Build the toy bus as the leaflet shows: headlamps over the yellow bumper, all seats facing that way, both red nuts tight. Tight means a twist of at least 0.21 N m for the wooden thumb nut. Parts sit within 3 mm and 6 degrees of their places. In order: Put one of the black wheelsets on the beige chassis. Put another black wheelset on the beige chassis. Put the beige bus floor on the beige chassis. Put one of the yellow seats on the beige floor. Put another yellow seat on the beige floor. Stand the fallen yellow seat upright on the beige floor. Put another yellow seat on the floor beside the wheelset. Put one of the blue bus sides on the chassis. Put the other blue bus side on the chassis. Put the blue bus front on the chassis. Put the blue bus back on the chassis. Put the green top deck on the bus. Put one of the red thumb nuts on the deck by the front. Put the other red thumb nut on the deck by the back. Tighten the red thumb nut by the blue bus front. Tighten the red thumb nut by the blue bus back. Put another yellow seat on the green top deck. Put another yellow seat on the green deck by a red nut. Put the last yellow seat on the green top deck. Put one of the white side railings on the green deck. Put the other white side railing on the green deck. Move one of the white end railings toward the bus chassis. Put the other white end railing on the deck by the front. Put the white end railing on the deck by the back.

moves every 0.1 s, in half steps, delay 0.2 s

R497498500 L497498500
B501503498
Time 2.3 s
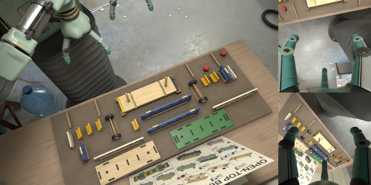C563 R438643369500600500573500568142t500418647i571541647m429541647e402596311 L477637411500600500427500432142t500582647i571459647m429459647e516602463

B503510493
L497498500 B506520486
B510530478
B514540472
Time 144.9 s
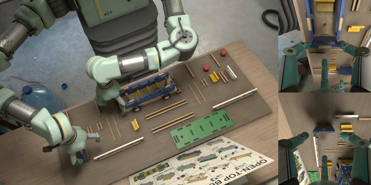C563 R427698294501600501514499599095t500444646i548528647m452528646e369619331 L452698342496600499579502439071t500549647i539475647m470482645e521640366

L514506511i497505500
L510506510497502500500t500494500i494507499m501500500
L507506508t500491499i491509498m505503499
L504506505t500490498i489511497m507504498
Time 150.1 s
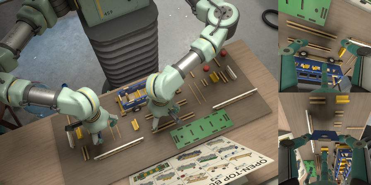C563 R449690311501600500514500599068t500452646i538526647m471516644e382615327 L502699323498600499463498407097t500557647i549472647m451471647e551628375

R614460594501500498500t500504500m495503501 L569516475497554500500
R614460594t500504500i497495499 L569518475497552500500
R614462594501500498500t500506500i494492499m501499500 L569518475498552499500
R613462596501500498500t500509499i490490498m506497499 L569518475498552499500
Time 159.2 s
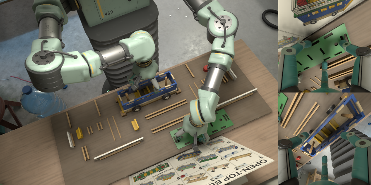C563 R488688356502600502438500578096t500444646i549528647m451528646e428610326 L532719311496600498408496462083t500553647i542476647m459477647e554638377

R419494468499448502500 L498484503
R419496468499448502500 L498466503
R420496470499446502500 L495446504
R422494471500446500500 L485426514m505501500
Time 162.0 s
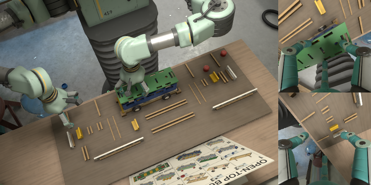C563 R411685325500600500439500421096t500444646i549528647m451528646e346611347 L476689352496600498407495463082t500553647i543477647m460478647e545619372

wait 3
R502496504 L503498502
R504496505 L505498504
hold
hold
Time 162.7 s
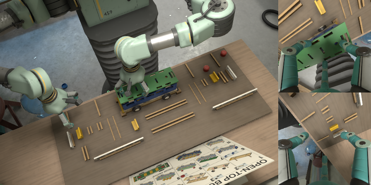C563 R411685325500600500439500421096t500444646i549528647m451528646e346612348 L476689352496600498407495463082t500553647i543477647m460478647e545619372

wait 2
Rt500507500i493496500m507496500 L499502504500500497500
Rt500511500i490494500m511493500 L496508505501502496500
Rt500510500i490494500m511493500 L496512505502502494500
Rt500511500i490494500m510494500 L498512503
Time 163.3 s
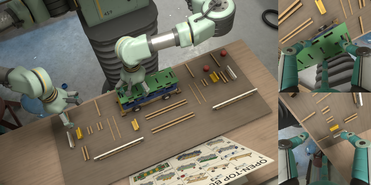C563 R411685325500600500439500421089t500448646i545526647m455526646e346611347 L477690352496600498407496463082t500553647i543477647m460478647e545619372

Rt500511500i490494500m510494500 L498512503502500497500
Rt500511500i490494500m510494500 L500512503
Rt500503499i496498499m504498499 L500510503501500498500
Rt500513497i483491495m516491495 L502510501500500497500
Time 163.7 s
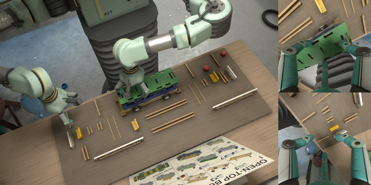C563 R411685325500600500439500421064t500460646i535520647m466520646e346611347 L476692352498600499407498464082t500553647i543477647m460478647e544620371

Rt500502500i497498500m502499500 L500510503
Rt500512497i485491495m515492495 L500510503500500497500
Rt500498502i505502503m495503503 L500510503
Ri505503502 L500510503501500498500
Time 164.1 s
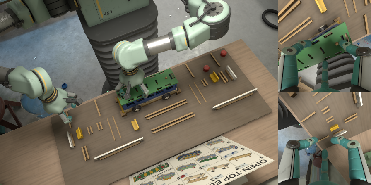C563 R412685325500600500439500421039t500471645i523513645m477513644e346611347 L476694352500600500407500464082t500553647i543477647m460478647e542621371

Rm492504503 L500510503
L500508503501500498500
Ri501501500
hold
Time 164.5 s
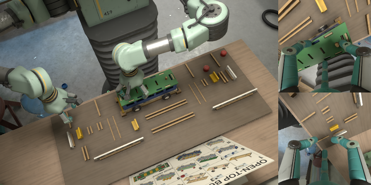C563 R411685325500600500439500421045t500470647i526515647m474515646e346611347 L476696352500600500407501464082t500553647i543477647m460478647e542622370

hold
L500488503
L502472504
L500448503
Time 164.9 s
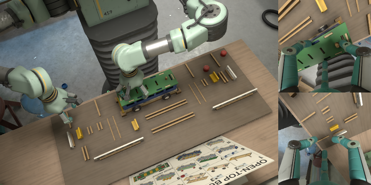C563 R411685325500600500439500421046t500469647i527516647m473515646e346611347 L476696352501600501407501463082t500553647i543477647m460478647e541622370

L502430504
R502496504 L502434504
L502448504
L500468503
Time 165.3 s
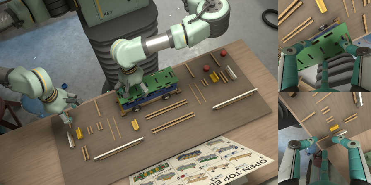C563 R412685325500600500439500421046t500469647i527516647m473515646e346611347 L476689352501600501407501464082t500553647i543477647m460478647e542618371

L500482503
hold
hold
hold
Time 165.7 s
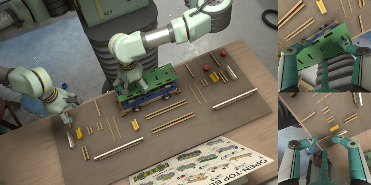C563 R412685325500600500439500421046t500469647i527516647m473515646e346611347 L476684352501600501407501464082t500553647i543477647m460478647e542614371

Li498500500m502500500
Li500500499m500500499
Lt500502500i501499500m499499500
Lt500504500i505497500m495497500
Lt500512500i512493500m486491500
Lt500519500i517489500m480488500
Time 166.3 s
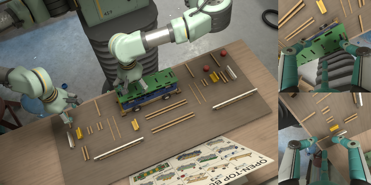C563 R412685325500600500439500421046t500469647i527516647m473515646e346611347 L476684352501600501407501464083t500554647i543477647m459478647e542614371

Lt500524500i519488500m477485500
Lt500515500i514490500m485490500
Li508494500m491494499
Lt500503500i506496499m495497499
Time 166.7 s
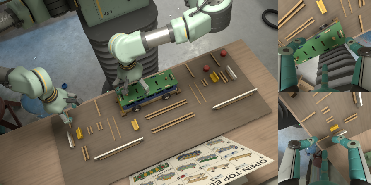C563 R412685325500600500439500421046t500469647i527516647m473515646e346611347 L476684352501600501407501464124t500573647i559467647m440466648e542614371

hold
Lt500489500i494504499m506504499
Lt500487500i490506500m510506500
Lt500488499i490506500m510506500
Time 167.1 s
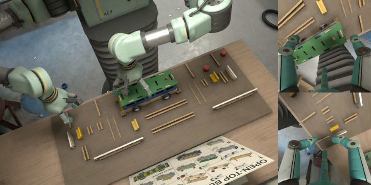C563 R412685325500600500439500421046t500469647i527516647m473515646e346611347 L476684352501600501407501464142t500582647i569460647m430460647e542614371

Lt500493499i490506500m510506500
Lt500495500i490506500m510506500
Lt500495500i490506500m510506500
Lt500495500i492505500m509505500
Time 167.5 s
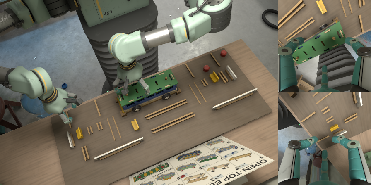C563 R412685325500600500439500421046t500469647i527516647m473515646e346611347 L476684352501600501407501464114t500566647i556468647m444468647e542614371

Lt500493500i496502500m504502500
Lt500492500i497502500m503502500
Lt500501500i496502500m504502500
Lt500491500i482510498m518510498
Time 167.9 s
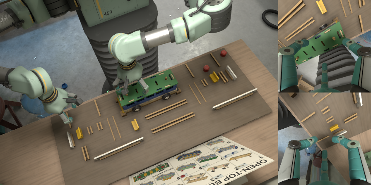C563 R412685325500600500439500421046t500469647i527516647m473515646e346611347 L476684352501600501407501464097t500560647i548473647m452473647e542614371

Lt500497500i499500500m501500500
Lt500495500i498501500m502501500
Lt500501500i509495501m491495501
Li505497500m495497500
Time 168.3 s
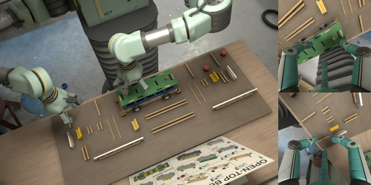C563 R412685325500600500439500421046t500469647i527516647m473515646e346611347 L476684352501600501407501464076t500552647i537478646m463478646e542614371

hold
hold
hold
L508500506
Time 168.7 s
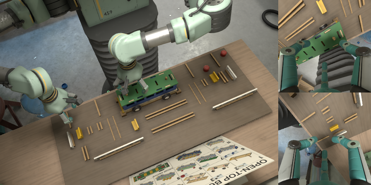C563 R412685325500600500439500421046t500469647i527516647m473515646e346611347 L476684352501600501407501464089t500553647i545474647m455474647e542614371

L523502512500496500500
L549504525500488500500
L583508540500478500500
L612512554499472502500
L630514561499468502500
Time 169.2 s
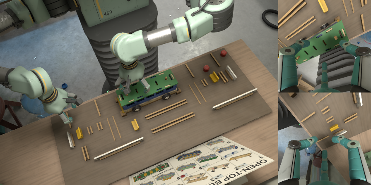C563 R411685325500600500439500421046t500469647i527516647m473515646e346611347 L478684353501600501408501462090t500553647i546474647m454474647e544614373

L637516564499466502500
L638516567500466500500
L638516567500466500500
L636516565501466498500
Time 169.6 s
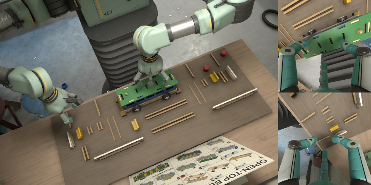C563 R412685325500600500439500421046t500469647i527516647m473515646e346611347 L497687361500600500415500448090t500553647i546474647m454473647e562616383

L636516565500466500500
R500498503 L638516567500466500500
L638516567500466500500
L638518567500466500500
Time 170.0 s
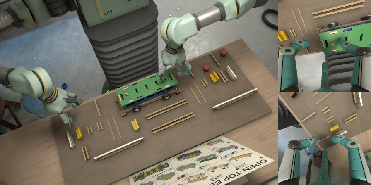C563 R412685325500600500439500421046t500469647i527516647m473515646e346612347 L518690371500600500426500433090t500553647i546474647m454473647e580618401

L636524565501466498500
L635534564500466497500
L622548557500470497500
L601564549500474500500
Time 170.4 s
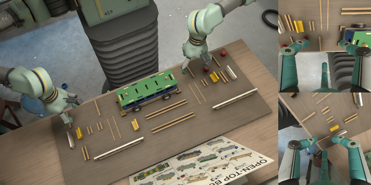C563 R412685325500600500439500421046t500469647i527516647m473515646e346612347 L540693380499600500440500420090t500553647i546474647m454473647e593621424

L572570537500482500500
L543562523
L522544511
L506524505
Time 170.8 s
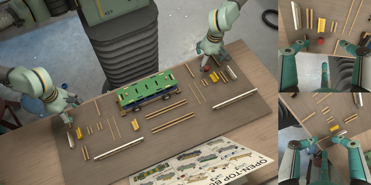C563 R412685325500600500439500421046t500469647i527516647m473515646e346612347 L557702388499600500452500412090t500553647i546474647m454473647e598626443

hold
hold
hold
hold
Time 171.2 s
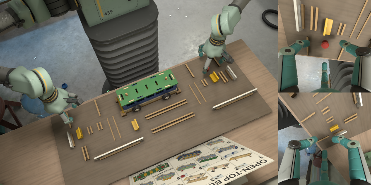C563 R412685325500600500439500421046t500469647i527516647m473515646e346612347 L560708390500600500454500411090t500553647i546474647m454473647e599629445

hold
hold
L498498499
hold
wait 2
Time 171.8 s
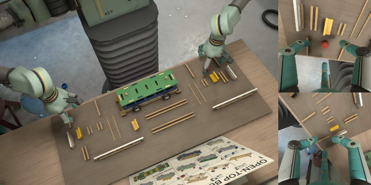C563 R412685325500600500439500421046t500469647i527516647m473515646e346612347 L559708389500600500454500411090t500553647i546474647m454473647e599629445

Lt500497500i497502500m503502500
Lt500489500i490506500m510506500
Lt500488500i490506500m510506500
Lt500488500i490506500m510506500
Lt500488500i490506500m510506500
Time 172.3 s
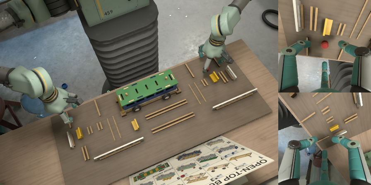C563 R412685325500600500439500421046t500469647i527516647m473515646e346612347 L559708389500600500454500411077t500547647i540477647m460477647e599629445

Lt500497499i497502499m503502499
Lt500487496i484509495m516509495
Lt500496500i496503500m504502500
hold
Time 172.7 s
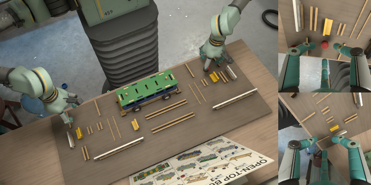C563 R412685325500600500439500421046t500469647i527516647m473515646e346612347 L559708389500600500454500411056t500536646i531482646m469482646e599629445

Lt500493499i492505498m508505498
Lt500500501i501499501m499500501
Lm498499501
hold
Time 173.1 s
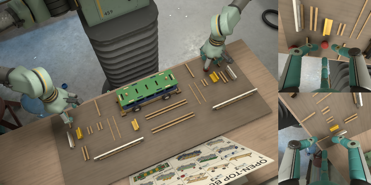C563 R412685325500600500439500421046t500469647i527516647m473515646e346612347 L559708389500600500454500411036t500527645i522488645m478487645e599629445

Lt500502500
hold
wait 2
L497514500
L497532500
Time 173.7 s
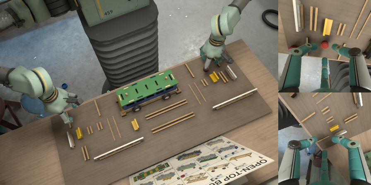C563 R412685325500600500439500421046t500469647i527516647m473515646e346612347 L559708389500600500454500411045t500531647i526485647m473485647e599629445

L496550502
L498556503
L499548502
L499536502498498499500
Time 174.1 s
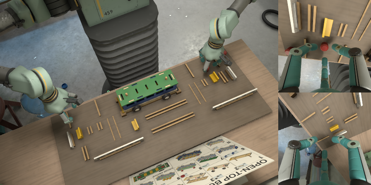C563 R412685325500600500439500421046t500469647i527516647m473515646e346612347 L559713389500600500454500411045t500531647i526485647m473485647e598631443

L499520502
hold
hold
hold
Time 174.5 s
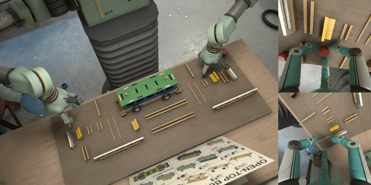C563 R412685325500600500439500421046t500469647i527516647m473515646e346612347 L559719389500600500454500411045t500531647i526485647m473485647e598634442

hold
Lt500492500i492504500m507504500
Lt500488500i489506500m510506500
Lt500488500i489506500m511506500
Lt500492500m508504500
Lt500497499i495503498m505503498
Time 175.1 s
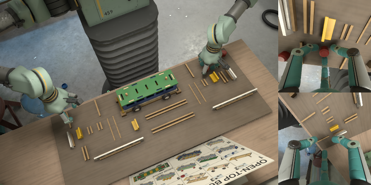C563 R412685325500600500439500421046t500469647i527516647m473515646e346612347 L559719389500600500455500411034t500524647i521487647m478487647e598635442

Lt500493496i490506494m509505494
Lt500490494i486508491m514508491
Li487507493m513507493
L499492502
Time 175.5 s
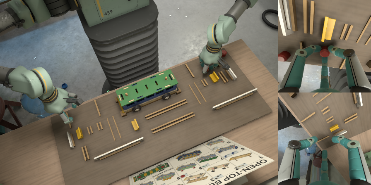C563 R412685325500600500439500421046t500469647i527516647m473515646e346612347 L559719389500600500455500411022t500519646i516491646m483490646e598635442

L499482502t500491496
L499462502
L497436500
L487410498500496500500
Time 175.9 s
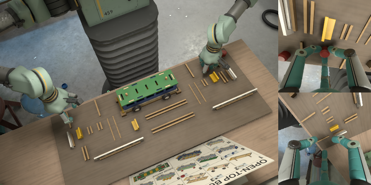C563 R412685325500600500439500421046t500469647i527516647m473515646e346612347 L559718389500600500455500411021t500518646i516491646m483490646e598634442

L472386491500490500500
L449382481500482500500
L424390468500472500500e484448422
L400414457502462501500
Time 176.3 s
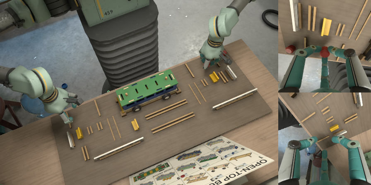C563 R412685325500600500439500421046t500469647i527516647m473515646e346612347 L558707388500600499456499410021t500518646i516491646m483490646e598629443

L381438448502456501500
L369460444502452501500
L366474441500450500500
L363482442500448500500
